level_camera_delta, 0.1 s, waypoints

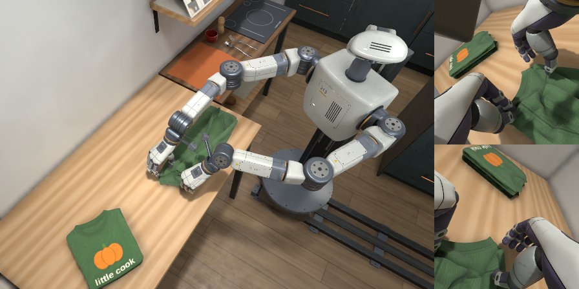R -144 1069 592, 2 100 -8, -78 -3 -63, 46, tips 15 16 124, 21 77 125, 4 77 125, -13 78 122, -27 80 109. L -39 1065 536, -9 99 11, 89 3 45, 0, tips 15 -39 125, 21 -50 126, 4 -50 125, -13 -47 122, -27 -49 109. Base. Camera 1917, 6 83 56, 100 -7 0

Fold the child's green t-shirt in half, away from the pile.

R500517500500500500501t500500500i500501500m499501501r500499500l500500500 L500504497500499500501t504470485i498518492m501507497r500500500l500499500 B500500500
